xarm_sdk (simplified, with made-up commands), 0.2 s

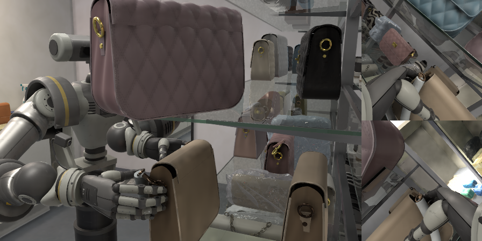R 649 -326 123, 42 91 -3, 91 -42 -3, 81, tips 13 -11 103, 18 87 105, 3 88 106, -11 90 102, -24 88 86. L 613 -182 125, 87 -48 -9, -47 -88 9, 81, tips 13 11 103, 18 -87 105, 3 -88 105, -11 -89 102, -24 -88 86. Camera 1034 -716 339, -62 76 -19, 78 63 0
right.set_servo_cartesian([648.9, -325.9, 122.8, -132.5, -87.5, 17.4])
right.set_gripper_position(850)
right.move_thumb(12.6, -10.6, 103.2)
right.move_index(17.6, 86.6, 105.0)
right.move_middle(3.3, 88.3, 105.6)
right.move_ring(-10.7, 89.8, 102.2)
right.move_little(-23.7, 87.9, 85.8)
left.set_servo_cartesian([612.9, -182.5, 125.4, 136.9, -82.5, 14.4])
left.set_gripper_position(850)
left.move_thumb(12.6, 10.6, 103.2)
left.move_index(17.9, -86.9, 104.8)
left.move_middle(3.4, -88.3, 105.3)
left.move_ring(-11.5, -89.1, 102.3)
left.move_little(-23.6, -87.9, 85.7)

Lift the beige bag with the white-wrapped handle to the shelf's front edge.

right.set_servo_cartesian([658.6, -328.3, 119.2, -130.2, -87.2, 16.4])
right.set_gripper_position(800)
right.move_thumb(12.5, -10.3, 103.3)
right.move_index(17.1, 75.0, 107.3)
right.move_middle(2.6, 80.3, 107.0)
right.move_ring(-10.5, 89.7, 102.2)
left.set_servo_cartesian([616.1, -174.8, 122.4, 134.9, -82.1, 15.1])
left.set_gripper_position(790)
left.move_thumb(12.6, 10.3, 103.3)
left.move_index(16.6, -75.2, 107.3)
left.move_middle(2.3, -78.7, 106.3)
left.move_ring(-11.0, -89.5, 102.3)
